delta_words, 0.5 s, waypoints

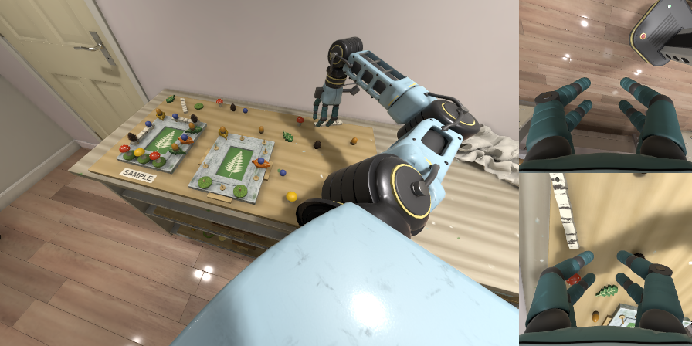R 237 408 557, -1 100 -1, 6 -1 -100, 30, tips 19 -23 131, 19 23 131, -19 23 131, -19 -23 131. L -463 372 -189, 0 100 0, 100 0 -7, 39, tips 19 27 131, 19 -28 131, -19 -28 131, -19 28 131. Base. Head -47 53. Camera 1343, 0 80 60, 100 0 0

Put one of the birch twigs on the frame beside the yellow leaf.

R right 64 down 24 away 68 ccw 2 close 1t500500500i500499500m500499500r500501500 L right 0 open 1t500500500i500500500m500500500r500500500 B500500500
